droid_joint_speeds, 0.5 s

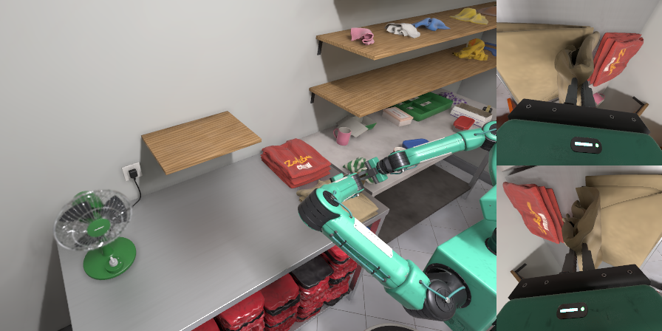R joints 123 33 -124 110 -106 40 -11, 656 -85 1019, 58 31 -75, -78 -5 -63, 11. L joints 125 31 -125 113 -111 44 2, 645 83 1019, 62 -24 -75, 77 4 63, 8. Torso joints 564. Base. Camera -94 935 1974, 69 -38 -61, -48 -88 1

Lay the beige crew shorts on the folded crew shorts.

[-0.15, 0.12, 0.03, 0.34, -0.70, 0.16, 0.54, 0.94, -0.14, 0.05, 0.02, 0.32, -0.61, 0.23, 0.50, 0.95, 0.001, 0.000, 0.000, 0.000]
